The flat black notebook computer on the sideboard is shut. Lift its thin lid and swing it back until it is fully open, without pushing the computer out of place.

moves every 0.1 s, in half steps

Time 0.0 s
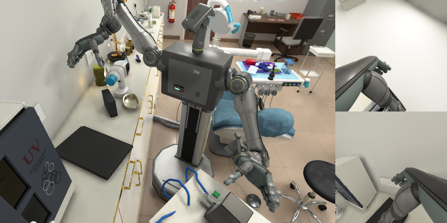C540 R406605462503570429400498493114t518487647i525624648m505625649r485625645l467623622e418560586 L568641328439484422421524556114t518513647i525376648m505376649r485375645l467377622e632715416

R502498502 L502498502
R502494502 L502494502
R502484504e502484498 L502484502e498488500
R502470504e500470498 L502470502e498472500
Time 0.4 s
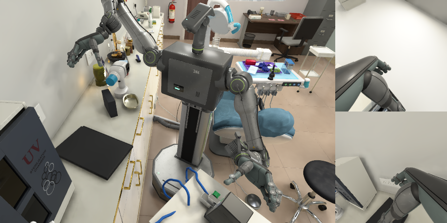C540 R406604462503570429400498493114t518487647i525624648m505625649r485625645l467623622e418559586 L568640328439484422421524556114t518513647i525376648m505376649r485375645l467377622e632715415

R502454504e498456498 L502454502e498456500
R502440504e504442498 L502440502e499444494
R502434504e508436499 L502434502e499440492
R502432502e510434499 L502432502e499438490
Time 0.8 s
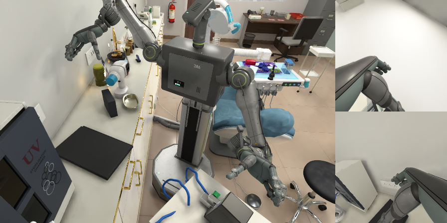C540 R406596462503570429400498493114t518487647i525624648m505625649r485625645l467623622e419552586 L568632328439484422421524556114t518513647i525376648m505376649r485375645l467377622e632706415

R502436502e506436499 L502438502e499442494
R502440502e504440498 L502440502e498444498
R502446502e500442498 L502446502e498446502
R502446504e498444498 L502446502e498446502
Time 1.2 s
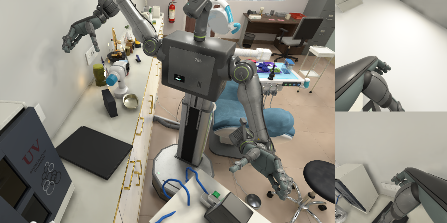C540 R406586462503570429400498493114t518487647i525624648m505625649r485625645l467623622e419542587 L568622328439484422421524556114t518513647i525376648m505376649r485375645l467377622e632697414

R502444504e500442498 L502444502e498446500
R502442504e502442498 L502444502e498446500
R502446502e500442498 L502446502e498446502
R502446502e500442496 L502446500e498446502
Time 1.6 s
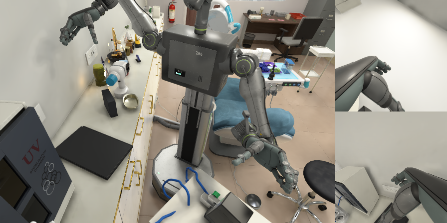C540 R406578462503570429400498493114t518487647i525624648m505625649r485625645l467623622e419533587 L568613328439484422421524556114t518513647i525376648m505376649r485375645l467377622e632688414

R502444502e500440498 L502444500e498444500
R502446504e500442498 L502446502e498446502
R502454504e494448495 L502454502e497452510
R504470504e492462495 L504470502e497468512
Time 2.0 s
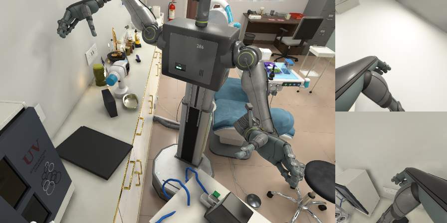C540 R406569462503570429400498493114t518487647i525624648m505625649r485625645l467623622e419525586 L568604328439484422421524556114t518513647i525376648m505376649r485375645l467377622e632680415

hold
L502494502
hold
hold
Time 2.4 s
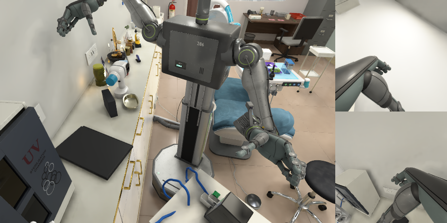C540 R406568462503570429400498493114t518487647i525624648m505625649r485625645l467623622e418523586 L568604328440484422421524556114t518513647i525376648m505376649r485375645l467377622e632678416

hold
hold
hold
Ri499500500m500490500r500497500
Ri496500500m500464493r500471500l501488505
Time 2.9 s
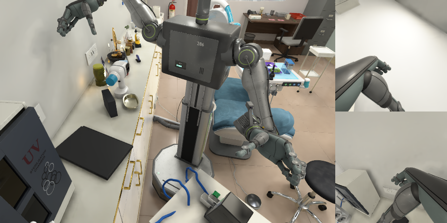C540 R407568462503570429400498493114t518487647i524624648m505618649r485622645l467623623e418523586 L568603328439484422421524556114t518513647i525376648m505376649r485375645l467377622e632677416

Ri494500500m501438468r501436480l505453505
Ri494500499m502443450r503432449l508428479
Rm504468451r503458437l507441448
Rl504473450
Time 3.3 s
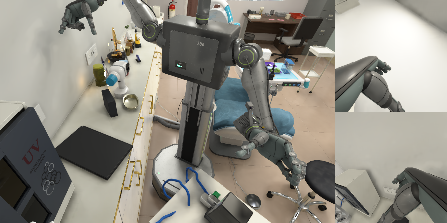C540 R407568462503570429400498493082t518487647i518620649m507554600r488548596l474548602e418523586 L568603328439484422421524556114t518513647i525376648m505376649r485375645l467377622e632677416

Ri500504499m500499490
Rm500500496l500502491
Rm500500498r500500499 Lt501500500i500499500
Rl500501496 Lt524485503i501492497m500495500r500499500
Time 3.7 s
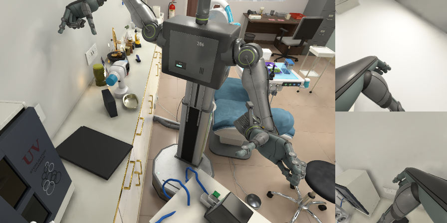C540 R407568462503570429400498493083t518487647i518623648m507552588r488548579l474546573e418522586 L568603328439484422421524556114t519512647i525376648m505375649r485375645l467377622e632677416

Lt559451494i503474486m500483497r499489497l499497498
Lt568417472i505465478m500466491r498481493l494490493
Lt538398449i506461468m500457481r495464480l489481485
Lt494413448i504473476m501463477l488480482
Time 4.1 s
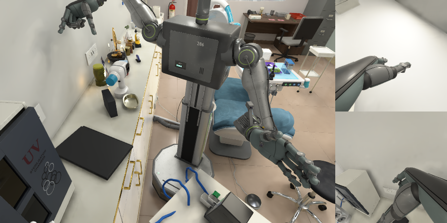C540 R407568462503570429400498493083t518487647i518623648m507552588r488548579l474546571e418523586 L568603328439484422421524556061t594414611i531337624m505332635r481344631l459364613e632677416

Lt476447467i502487487l492488488
Lt482478486i500499499m500491490r499494495
Lt492496499i501506506m500510509r500501500
Lt493509513i502514513m500569528r502538519l500511508
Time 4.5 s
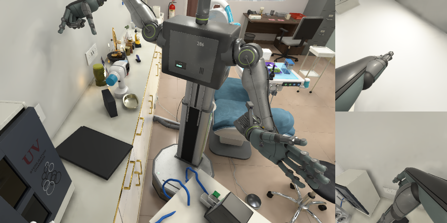C540 R407568462503570429400498493083t518487647i518623648m507552588r488548579l474546571e418523586 L568603328439484422421524556031t570379591i532334621m505327631r480337626l454360608e632677416

Lt486518520i503524519m501621498r506598508l508557517
Lt476523519i502530520m501612445r508613457l518591487
Lt476517511i501524514m499558428r506573428l517577449
Lt483510503i500513506m500512460r502521443l516534444
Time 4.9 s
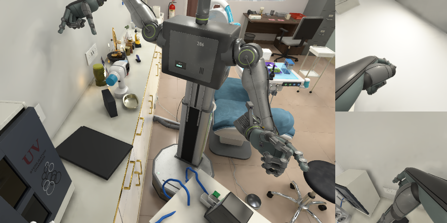C540 R407568462503570429400498493083t518487647i518623648m507552588r488548579l474546571e418523586 L568603328439484422421524556000t546402612i535364643m506453591r488456592l471452598e632677416

Lt493503498i500505502l504503470
Lt499503501m500499495r500499495l501499490
R500498502t500505501i500498501 L502498502t501502501r500499498l500499495
R496500500502494500500t500509501i500494501 L493502505495502493500l500500498
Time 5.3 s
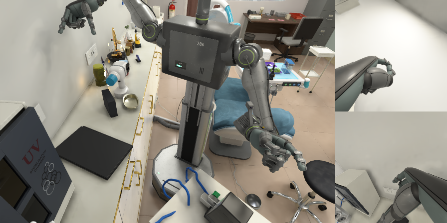C540 R406568462503570429400498493079t518490648i518622649m507552588r488548579l474546571e418523586 L568603328439484422421524556000t540406613i534369644m506452577r488455570l474455566e632677416

R492502497506488503500t500511501i500491501 L483506509489506487500t499501500l500500498
R485506493510476505500t500511500i500491500 L469512513482510478500l500500499
R479508488513468507500t500510500i500491500 L456518518478514472500
R474514482513462511500t500510500i500490500 L450522524475516468500
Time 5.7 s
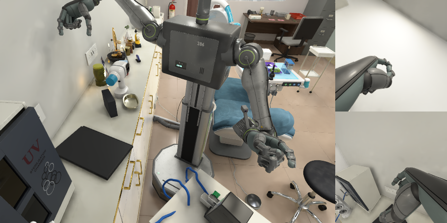C540 R405568461509573433402496483061t518503648i518610649m507552588r488548579l474546571e409532586 L563605329435484426426536557000t539407612i534369644m506452576r488455570l474456565e631680420

R474518480513462515500t500509498i500490499 L447522527473518467500
R478518480509468515500t500510492i500489493e407628462 L456520526476516472500
R486516481507474515500t500511485i500490488e410632446 L464518523480514476500
R494514479505478512500t501510482i501491484e425620443 L472516522483512482500
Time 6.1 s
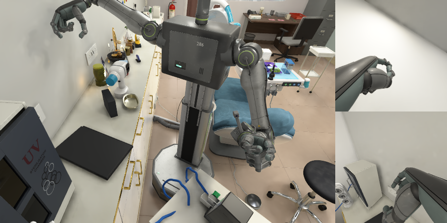C540 R401572457516579440408490463036t519519637i518593639m507552588r488548579l474546571e394551581 L554609334426487434440556557000t539407612i534369644m506452576r488455570l474456565e631683425

R494514479503480512500t500504490i500496492e440592449 L474514520485510483500
R492518473503478514500t501503495i501496493 L468516523483512482500
R491524463504476518500t500504498i499499502 L459518529480514478500
R494530453504472520500t500501498i500500498 L451522534476516476500
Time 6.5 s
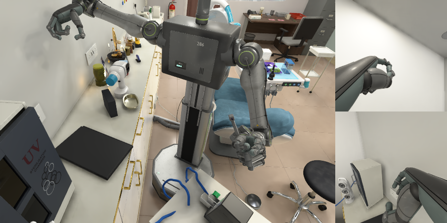C540 R399575453516581444413485453029t519524629i519589632m507552588r488548579l474546571e385566572 L549611337421489440449566555000t539407612i534369644m506452576r488455570l474456565e630685428

R495534441504472522500t499500501i500499499 L449526536476516476500
R500538434502472524500t500506501i501491496m500500498r500501497l501500498 L449526536476516476500
R508538428502474524500t500499500i500500499m500499500r500501500l501500500 L453526536476516476500
R517536425502478524500t501502498i501498498 L454524538476518478500
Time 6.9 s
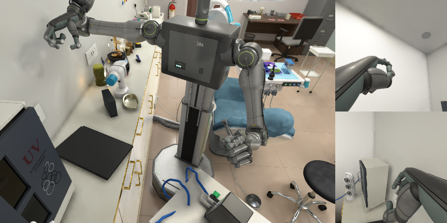C540 R398582442514584448426474438025t519526629i519586630m507552588r488548578l475546570e377589553 L538616343415493448465581548000t539407612i534369644m506452576r488455570l474456565e627687432

R523536422502480522500t501497499i500503499m500500501r500500501l500500501 L456524538476518478500
R531538418502480522500 L454526538476518480500
R538542415500480520500t500498500 L452526538476518480500
R544544414500482520500 L452526542476518480500
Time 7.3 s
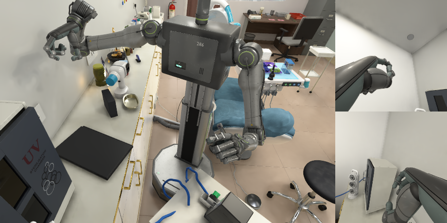C540 R402589428510586450437467430027t520524628i520587629m507552588r488548578l475546571e377609527 L530621350410497457479590539000t539407612i534369644m506452576r488455570l474456565e624689434

R554546412500484518500 L450528544474520480500
R562550413503484516500 L448530548472520479500
R572556416505486514500 L446532547470522477500
R579560419505486512500 L443534551470522477500
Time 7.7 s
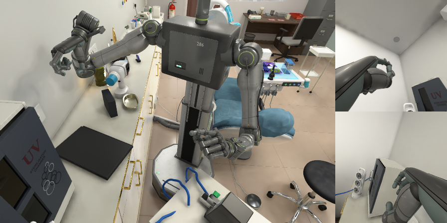C540 R411597414506588452446462424028t520524628i520587629m507552588r488548578l475546571e388628501 L521626357406502467493596526000t539407612i534369644m506452576r488455570l474456565e620690435

R587570425505486510500 L441536553468524477500
R593578430507486509500 L439538555468524477500
R594588440507486507500 L437538557466526477500
R593596448510488505500 L435540556464526479500
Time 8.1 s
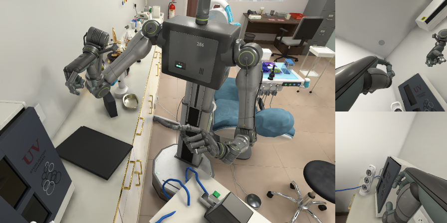C540 R426610403506590456454463419028t520524628i520587629m507552588r488548578l475546571e409646479 L510633366403509478508599508000t539407612i534369644m506452576r488455570l474456565e613691435

R588604462510488505500 L435542556464528479500
R583612471512488503500 L435542556464528479500
R572620484512490503500 L435540555464528479500
R561626493512490503500 L435540553464526481500
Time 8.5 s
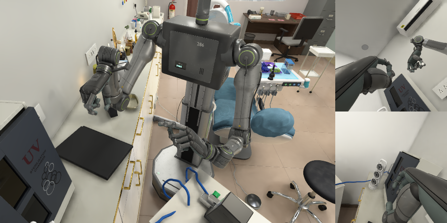C540 R439629398507592462460468414028t520524628i520587629m507552588r488548578l475546571e436664472 L500641375402517489518597486000t539407612i534369644m506452576r488455570l474456565e605692434

R550632504512492503500 L435540549461526483500
R539636511510492505500 L435542549461528483500
R528638523510494505500 L436540547461528483500
R519638530509494507500 L436542545461528483500
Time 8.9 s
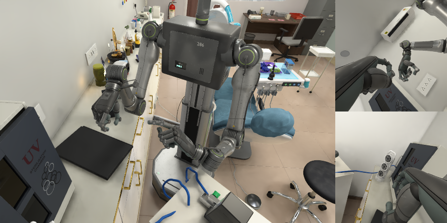C540 R445651400506595468465472411028t520524628i520587629m507552588r488548578l475546571e458679480 L489648383403525499524590463000t539407612i534369644m506452576r488455570l474456565e594691431

R511638539509494507500 L434542540461528483500
R506636547507496507500 L434542538461528485500
R501634554507496509500 L433544536461526485500
R499632560507496509500 L433548536461526487500
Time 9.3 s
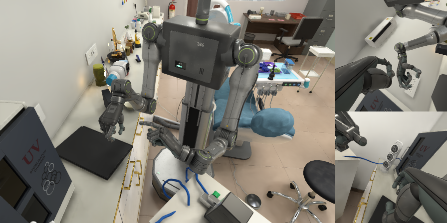C540 R445673407503596473469475408028t520524628i520587629m507552588r488548578l475546571e473689495 L479656389406533506523578441000t539407612i534369644m506452576r488455570l474456565e583688427

R496628566507498511500 L433550536461526487500
R498626572505498508500 L433554534461528487500
R497622578505498510500 L433562534461528487500
R497618582505498510500 L433570534463528487500
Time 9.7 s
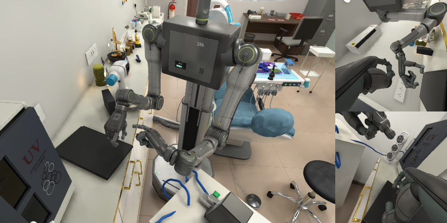C540 R444694418498597476471476407028t520524628i520587629m507552588r488548578l475546571e484696513 L468666395410542512518561423000t539407612i534369644m506452576r488455570l474456565e570684425

R497600576505498508500 L433582536463528487500
R498580564503500506500 L434594538463528487500
R500550544504500504500 L444606543465526489500
L454616546467526489500
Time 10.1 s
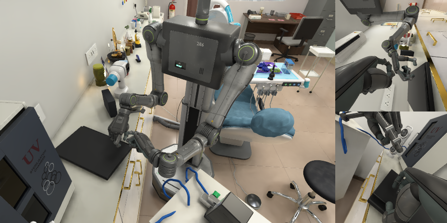C540 R444707428494597478472477407028t520524628i520587629m507552588r488548578l475546571e491698528 L457682401415550516509544410000t539407612i534369644m506452576r488455570l474456565e558680426

L468622549471524489500
L477624552475522490500
L488610549481518492500
L496590542487514493500
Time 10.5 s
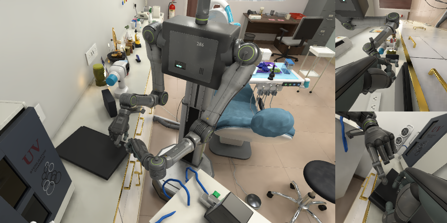C540 R444707429494598479473478406028t520524628i520587629m507552588r488548578l475546571e492698529 L453702409419556519499531405000t539407612i534369644m506452576r488455570l474456565e551679430

L500556528490510495500
L503530514
hold
hold
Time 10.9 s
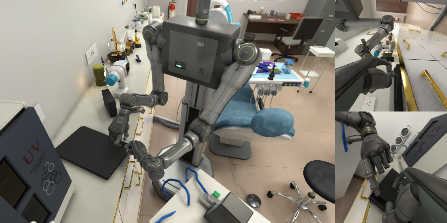C540 R444707429494598479473478406028t520524628i520587629m507552588r488548578l475546571e492698529 L453708411421558520497528404000t539407612i534369644m506452576r488455570l474456565e550679432

L502498502
L502496502
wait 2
L504496502
R504496502 L504494502
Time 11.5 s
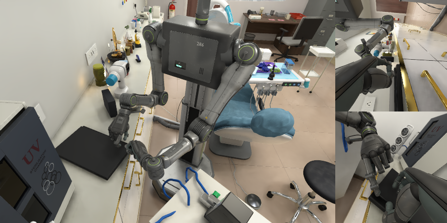C540 R444707429494598479473478406028t520524628i520587629m507552588r488548578l475546571e492698529 L453707411421558520497528404000t539407612i534369644m506452576r488455570l474456565e550679432

hold
hold
hold
R502504500 L500504502
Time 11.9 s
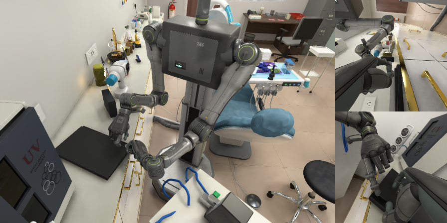C540 R444707429494598479473478406028t520524628i520587629m507552588r488548578l475546571e492698529 L453707411421558520497528404000t539407612i534369644m506452576r488455570l474456565e550679433

R502508498 L500510502
R502512496502500500500 L498516502
R502512496 L498516502
R502508496502500500500 L498512502
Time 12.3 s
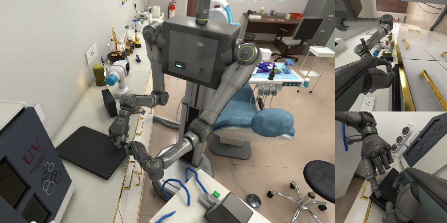C540 R444709428494598480473479406028t520524628i520587629m507552588r488548578l475546571e493697529 L453709412421558520497528404000t539407612i534369644m506452576r488455570l474456565e549679432

hold
hold
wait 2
L502500502
L502504502
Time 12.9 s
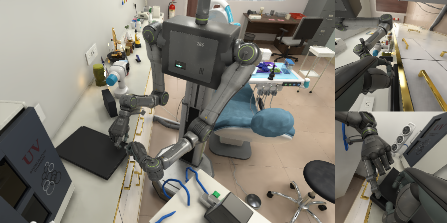C540 R444709428494598480473479406028t520524628i520587629m507552588r488548578l475546571e493697528 L452710412421558520497528404000t539407612i534369644m506452576r488455570l474456565e549679432

L502506502
L502508502
L502508500
L502508500
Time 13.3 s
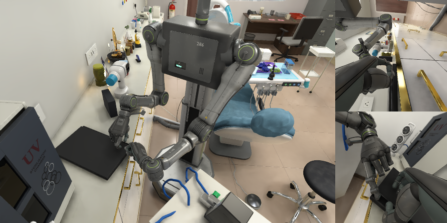C540 R444709428494598480473479406028t520524628i520587629m507552588r488548578l475546571e493697528 L452712412421558520497528404000t539407612i534369644m506452576r488455570l474456565e549679432

L502508500
L502510502
hold
L502496502
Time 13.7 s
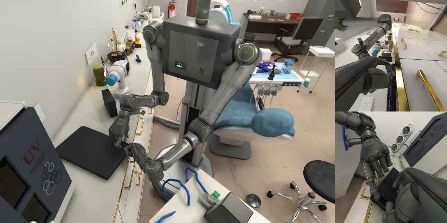C540 R444709428494598480473479406028t520524628i520587629m507552588r488548578l475546571e493697528 L452713412421558520496529404000t539407612i532368644m506452576r488455570l474456565e549678432

hold
Li503502501
L502498502
Li502502500
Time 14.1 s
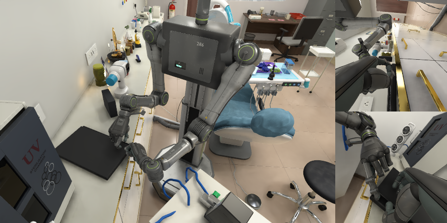C540 R444709428494598480473479406028t520524628i520587629m507552588r488548578l475546571e493697528 L452712412421558520497529404000t539407612i534369644m506452576r488455570l474456565e549679432

hold
hold
L502506500
L502510500
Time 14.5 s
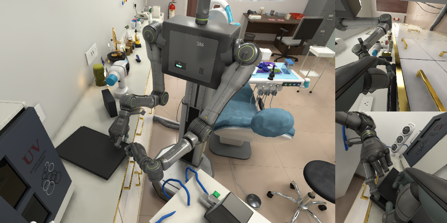C540 R444709428494598480473479406028t520524628i520587629m507552588r488548578l475546571e493697528 L452713412421558520497529404000t539407612i534369644m506452576r488455570l474456565e549679432

L502516500i502503501
L502520500
L502520502
L502518502
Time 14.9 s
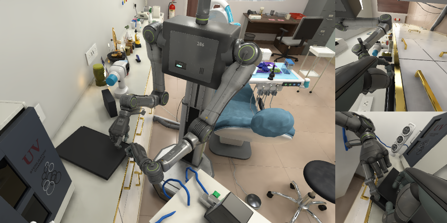C540 R444709428494598480473479406028t520524628i520587629m507552588r488548578l475546571e493697528 L453714412421557521496530405000t539407612i530367643m506452576r488455570l474456565e549678431

L502516502
L500516502i506505503
L500516502i509506503
L500516502i510508503
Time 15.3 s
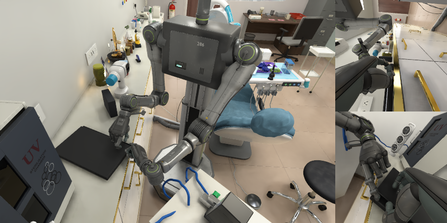C540 R444709428494598480473479406028t520524628i520587629m507552588r488548578l475546571e493697528 L453715411421557522496532405000t539407612i528365643m506452576r488455570l474456565e549678430

L500518504i511509503
Li512510504
Li513511504
Li513512504
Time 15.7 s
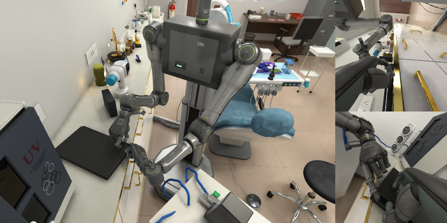C540 R444709428494598480473479406028t520524628i520587629m507552588r488548578l475546571e493697528 L453715411421557523496533406000t539407612i529365643m506452576r488455570l474456565e549677429

Li514511504
Li515512504
Li515513504
Li516512503
R500500500 L502520504i514512503
R500504500 Li514514504
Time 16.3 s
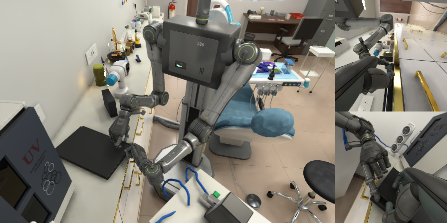C540 R444709428494598480473479406028t520524628i520587629m507552588r488548578l475546571e493697528 L452715412421557523497533406000t539407612i531364643m506452576r488455570l474456565e549677429

R500508500 L504522502i514516504
R500512500 Li514518505
R500514500 L504520500
R500514500 Li514521505
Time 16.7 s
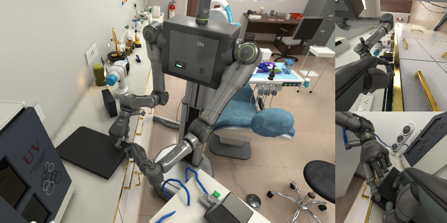C540 R444711428494598480473479406028t520524628i520587629m507552588r488548578l475546571e493697529 L452715412421557523497534406000t539407612i531364642m506452576r488455570l474456565e549677430

R500510500
R500498500 Li515522505
R500498500
Li516521505
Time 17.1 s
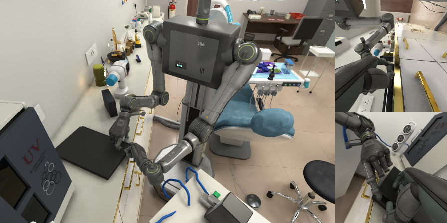C540 R444712428494598480473479406027t519525627i520587629m507552588r488548578l475546571e493697529 L452715412421557523497534406000t539407612i531366643m506452576r488455570l474456565e549677429

Rt500498501 Li516522505
hold
Rt500498501 Li517523506
Rt500499501
R500500496 Li517524506
R499500494t500499501
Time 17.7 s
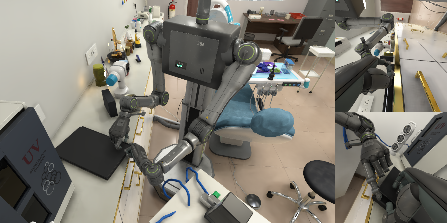C540 R444711428494598480473479406028t519524628i520587629m507552588r488548578l475546571e493697529 L452715412421556523497534406000t539407612i530367644m506452576r488455570l474456565e549677429

R497502490
R495502488
R493502487 Li517523504
R493502487
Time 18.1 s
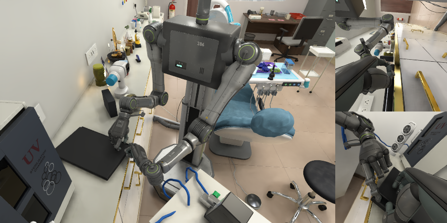C540 R444711426494598480473479406028t519523628i520587629m507552588r488548578l475546571e492697527 L452715412421556523497534406000t539407612i530369645m506452576r488455570l474456565e549677429

R495502490
R495504490t500500501
Rt500501500
R500500500500500500500
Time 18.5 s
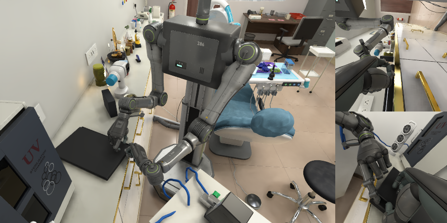C540 R443711425494598480472479406029t519523629i520587629m507552588r488548578l475546571e490697526 L452715412421556523497534406000t539407612i530370645m506452576r488455570l474456565e549677429

R500502500
Li517521504
Rt500501500
hold
hold
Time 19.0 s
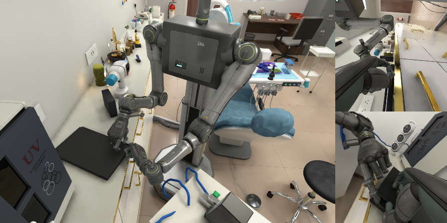C540 R443711425494598480472480406028t520524628i520587629m507552588r488548578l475546571e491697526 L452715412421556523497534406000t539407612i530369644m506452576r488455570l474456565e549677429

R498504496498500502500t500501499 Li517521504
R497504494
R497502494496500502500
R497496494492500501500t499502500
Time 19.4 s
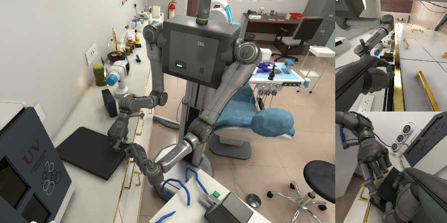C540 R443711425494598480473479406028t520523628i520587629m507552588r488548578l475546571e491697527 L452715412421556523497534406000t539407612i530369644m506452576r488455570l474456565e549677429

R497492494488500503500t499502500
R497486494486500505500
R497482492481500506500
R497478492479500506500t498503499
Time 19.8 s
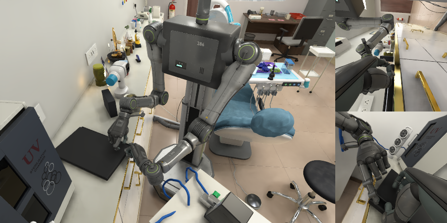C540 R442710425492596472473471408030t521522630i520587629m507552588r488548578l475546571e492698529 L452715412421556523497534406000t539407612i530369644m506452576r488455570l474456565e549677429

R497476492477500506500
R499474494479500506500t497505497
R499476494484500505500t497507495 Li517520504
Rt497508494
